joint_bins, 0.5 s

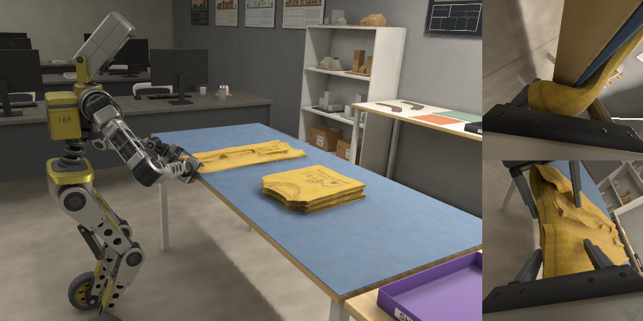R joints 27 50 -63 106 -147 13 -49, 464 -97 -15, 61 66 -43, 58 0 82, 79. L joints 13 25 -44 104 -153 31 114, 463 -1 -12, 63 -65 -43, 57 1 82, 82. Torso joints 379. Base. Camera -175 -1730 646, 45 83 -32, 89 -46 3

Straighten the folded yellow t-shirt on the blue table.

107 128 149 140 134 137 112 126 120 129 131 139 121 133 131 143 128 128 128 128
